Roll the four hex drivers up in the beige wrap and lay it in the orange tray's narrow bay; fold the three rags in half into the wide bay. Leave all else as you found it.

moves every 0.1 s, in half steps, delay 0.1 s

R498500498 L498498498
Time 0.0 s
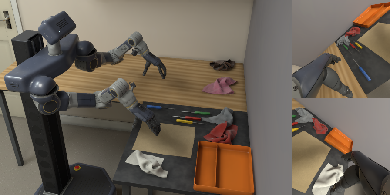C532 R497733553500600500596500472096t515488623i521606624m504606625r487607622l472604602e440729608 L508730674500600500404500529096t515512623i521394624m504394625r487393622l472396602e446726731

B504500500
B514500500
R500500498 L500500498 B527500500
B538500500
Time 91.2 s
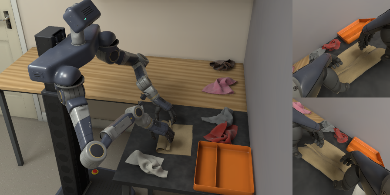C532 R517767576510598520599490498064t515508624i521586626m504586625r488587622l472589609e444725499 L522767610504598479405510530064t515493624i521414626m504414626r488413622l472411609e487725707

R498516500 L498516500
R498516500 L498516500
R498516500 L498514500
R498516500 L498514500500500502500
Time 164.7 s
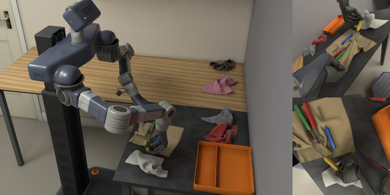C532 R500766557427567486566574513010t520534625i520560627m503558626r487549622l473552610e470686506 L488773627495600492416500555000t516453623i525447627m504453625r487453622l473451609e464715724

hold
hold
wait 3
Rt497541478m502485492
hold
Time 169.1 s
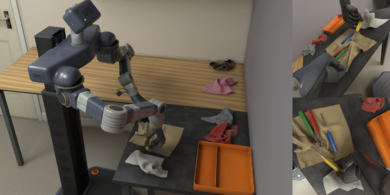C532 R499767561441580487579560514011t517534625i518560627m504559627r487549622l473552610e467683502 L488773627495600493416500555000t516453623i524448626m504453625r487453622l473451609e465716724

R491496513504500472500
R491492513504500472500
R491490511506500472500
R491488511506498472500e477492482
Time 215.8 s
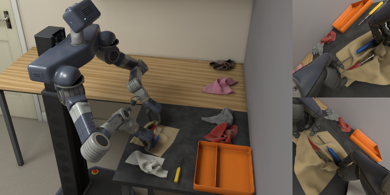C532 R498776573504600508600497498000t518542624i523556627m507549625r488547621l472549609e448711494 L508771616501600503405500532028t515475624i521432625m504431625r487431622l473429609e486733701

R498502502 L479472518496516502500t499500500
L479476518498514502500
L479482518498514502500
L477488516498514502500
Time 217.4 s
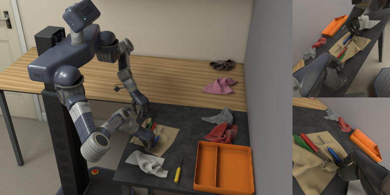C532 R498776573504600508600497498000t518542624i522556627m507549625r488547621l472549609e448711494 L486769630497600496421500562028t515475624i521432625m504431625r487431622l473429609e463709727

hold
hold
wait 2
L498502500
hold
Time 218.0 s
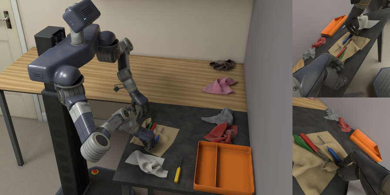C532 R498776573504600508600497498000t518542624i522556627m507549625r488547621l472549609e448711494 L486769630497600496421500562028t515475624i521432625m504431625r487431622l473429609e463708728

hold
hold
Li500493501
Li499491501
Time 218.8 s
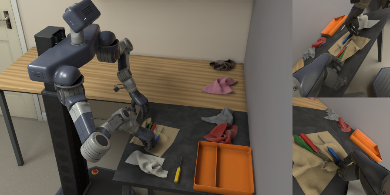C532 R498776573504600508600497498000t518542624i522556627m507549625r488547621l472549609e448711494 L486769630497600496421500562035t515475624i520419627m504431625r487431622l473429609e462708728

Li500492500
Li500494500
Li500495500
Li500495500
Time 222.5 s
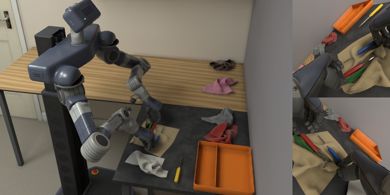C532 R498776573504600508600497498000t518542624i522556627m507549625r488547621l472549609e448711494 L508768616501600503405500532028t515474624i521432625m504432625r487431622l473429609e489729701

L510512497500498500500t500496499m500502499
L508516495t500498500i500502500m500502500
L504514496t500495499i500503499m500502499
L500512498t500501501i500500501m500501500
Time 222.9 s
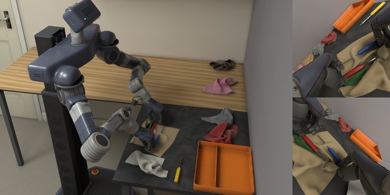C532 R498776573504600508600497498000t518542624i522556627m507549625r488547621l472549609e448711494 L510771615501600504405500531023t515472624i521434625m504434625r487433622l473432609e489730700

L500510500t500496499i500503499
L498510502t500502501i500499500
L498510502
L496514502
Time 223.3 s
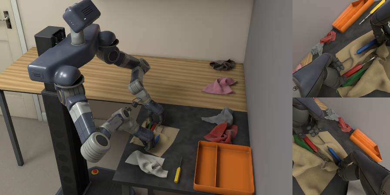C532 R498776573504600508600497498000t518542624i522556627m507549625r488547621l472549609e448711494 L510773615501600503405500531020t515470624i521436625m504435625r487433622l473432609e489731700

L496516502t500502500
L498508500t500501500
L498502500
hold
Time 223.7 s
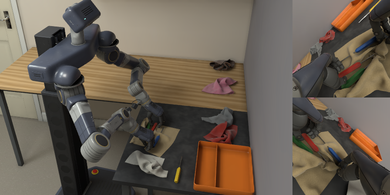C532 R498776573504600508600497498000t518542624i522556627m507549625r488547621l472549609e448711494 L510775615501600503405500531023t515473624i521435625m504435625r487433622l473432609e488731701

hold
Lt500499500
Lr500501500l500501500
Lt500495500i500504500m500504500r500505500l500505500
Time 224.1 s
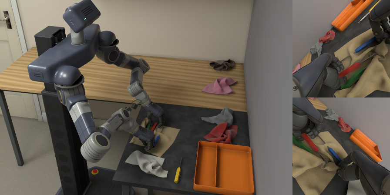C532 R498776573504600508600497498000t518542624i522556627m507549625r488547621l472549609e448711494 L510776615501600503405500531023t515472624i521435625m504435625r487433622l473432609e488731701

Lt500495500r500505500
Lt500495500i500504500m500504500r500505500l500505500
Lt500501500i500504500m500500501r500506500l500505500
Lt500501500i500505500r500505500l500505500
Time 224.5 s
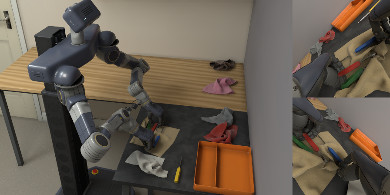C532 R498776573504600508600497498000t518542624i522556627m507549625r488547621l472549609e448711494 L510776615501600503405500531016t515469625i521438625m504438625r487439622l473438609e488731701

Lt501489497i500504499m500503499l500503500
Lt503473490i499509496m500507497
Lt505462482i499516492m501510495
Lt505464482i499520491m501511495
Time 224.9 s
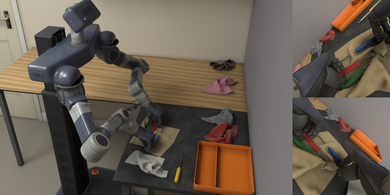C532 R498776573504600508600497498000t518542624i522556627m507549625r488547621l472549609e448711494 L510776615501600503405500531012t515466624i521438625m504438626r487443622l473442609e488731701

Lt504466483i499522491m501513494
Lt504467484m500514494
hold
hold
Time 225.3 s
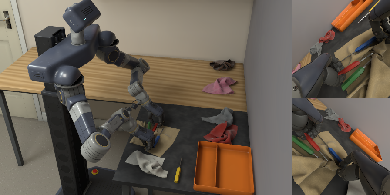C532 R498776573504600508600497498000t518542624i522556627m507549625r488547621l472549609e448711494 L510776615501600503405500531011t516464623i521438625m504437626r487443622l473442609e488731701

hold
L502500506e503490508
L503498512
L505498514
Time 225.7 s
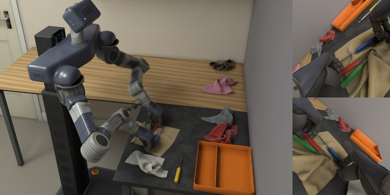C532 R498776573504600508600497498000t518542624i522556627m507549625r488547621l472549609e448711494 L510776616501600504405500531011t516464623i521438625m504437626r487443622l473442609e488730701

L505498514
L505498516
L505498516
L507498517
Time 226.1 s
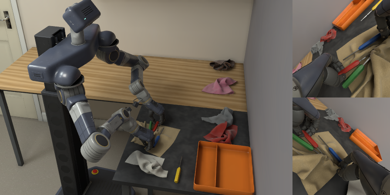C532 R498776573504600508600497498000t518543624i522556627m508549625r488547621l472549609e448711494 L511775619501600503405500531011t516464623i521438626m504437626r487443622l473442609e487728705

L507498519500500500500t503468484i499523490
L506498521
L508498521
L507500517
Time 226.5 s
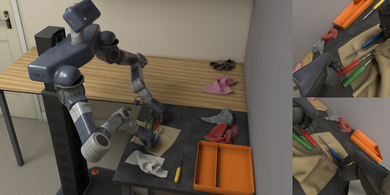C532 R498776574504600509600496498000t519543624i523557628m508550625r488547621l472549609e449711494 L512775622501600502405500532011t516464623i520438625m504437626r487443622l473442609e485726708

Rm497489494
hold
hold
Lt501468484
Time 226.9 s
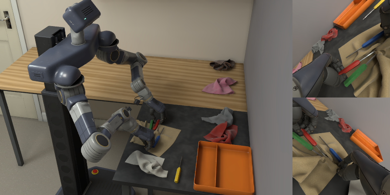C532 R498776574504600509600496498000t519544624i523558628m508550625r488547621l472549609e449711495 L513775623501600502405500532011t517464623i520438625m504437626r487443622l473442609e484725709

hold
hold
hold
hold
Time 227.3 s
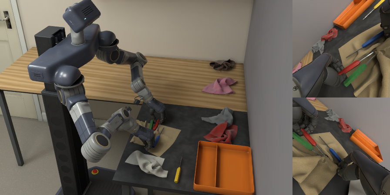C532 R498776574504600509600496498000t519544624i523558628m508550625r488547621l472549609e449711495 L513775623501600502405500532011t516464623i520438625m504437626r487443622l473442609e484725709

hold
hold
hold
Lt500469485
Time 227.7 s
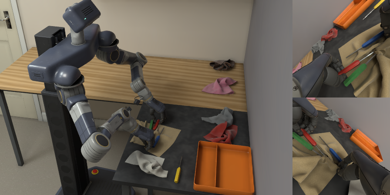C532 R498776574504600509600496498000t519544624i523558628m508550625r488547621l472549609e449711495 L513775623501600502405500532011t516464623i520438625m504437626r487443622l473442609e484725709

hold
hold
hold
hold
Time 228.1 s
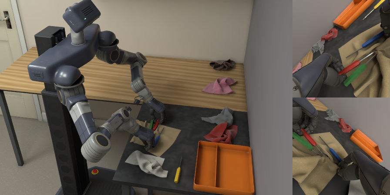C532 R498776574504600509600496498000t519544624i523558628m508550625r488547621l472549609e449711495 L513775623501600502405500532011t516464623i520438625m504437626r487443622l473442609e484725709

hold
hold
hold
hold
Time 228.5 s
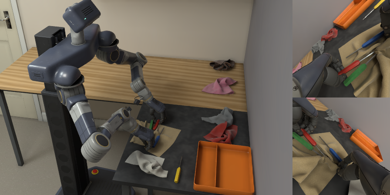C532 R498776574504600509600496498000t519544624i523558628m508550625r488547621l472549609e449711495 L513775623501600502405500532011t516464623i520438625m504437626r487443622l473442609e484725709

hold
hold
hold
Lt499469485i500524490m501514493
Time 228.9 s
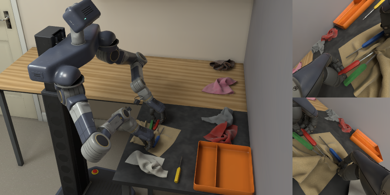C532 R498776574504600509600496498000t519544624i523558628m508550625r488547621l472549609e449711495 L513775623501600502405500532011t516464623i520438625m504437626r487443622l473442609e484725709

hold
hold
Li495521491
hold
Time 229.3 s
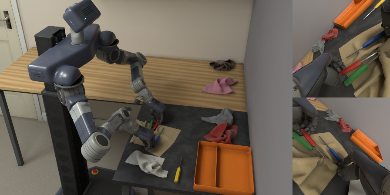C532 R498776574504600509600497498000t519544624i523558628m508550625r488547621l472549609e449711495 L513775623501600502405500532011t517465624i526439625m505438625r487443622l473442609e484725709

L502498506502500500500
hold
hold
hold
hold
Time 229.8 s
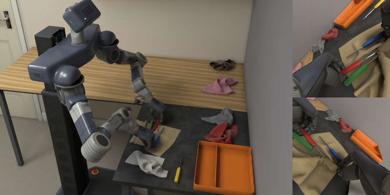C532 R498776574504600509600497498000t519544624i523558628m508550625r488547621l472549609e449711495 L513775623500600503405500532011t517465624i526439625m505438625r487443622l473442609e484725709

hold
hold
Li494522490m500513494
hold
L504500506
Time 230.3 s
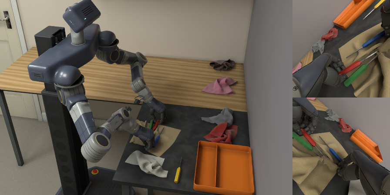C532 R498776574504600509600496498000t519544624i523558628m508550625r488547621l472549609e449711495 L513775623500600502405500532011t517465624i523439625m504438625r487443622l473442609e484725709

hold
hold
hold
hold
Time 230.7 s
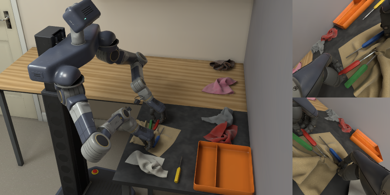C532 R498776574504600509600496498000t519544624i523558628m508550625r488547621l472549609e449711495 L513775623500600502405500533011t516465624i516439625m504438625r487443622l473442609e484725709

hold
Lt497468485i504523490
hold
hold
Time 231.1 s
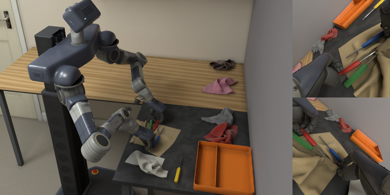C532 R498776574504600509600496498000t519544624i523558628m508550625r488547621l472549609e449711495 L513775623500600502405500533011t516465624i520439625m504438625r487443622l473442609e484725709

Lt500471486i491519492
Lt503482492i489520492m500505499r500503500l500503500
Lt508482491i492514495m500503500
Lt507487495i498511497m500501501
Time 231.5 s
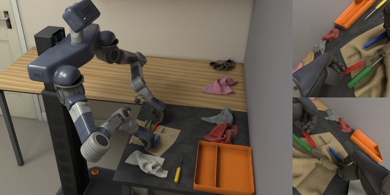C532 R497776573504600509600497498000t519544624i522558628m508550625r488547621l472549609e448711494 L513774623501600502405501532000t510455621i523442624m504446622r487444622l473442609e484724710

Lt506492497i499507498m500500501
Lt505497500i499505499m500499501
Lt504503501i499502499m500498501
hold
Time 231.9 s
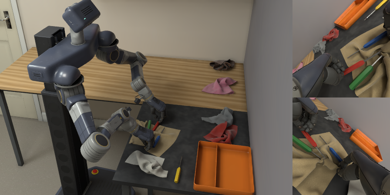C532 R498776573504600509600497498000t519544624i522558628m508549625r488547621l472549609e448711494 L513773623502600502405501532000t512456621i521443625m504445624r487446622l473445609e484724710

Lt503501500
Li500501500
hold
hold
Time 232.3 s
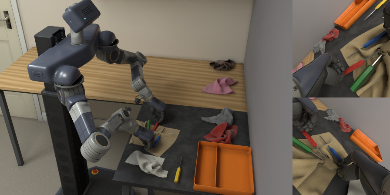C532 R498776573504600509600497498000t519544624i522558628m508549625r488547621l472549609e448711494 L514774623501600502405501532000t513458621i521443624m504443625r487446622l473445609e484724710

hold
hold
L499510508
L499510512t501500501i500501500
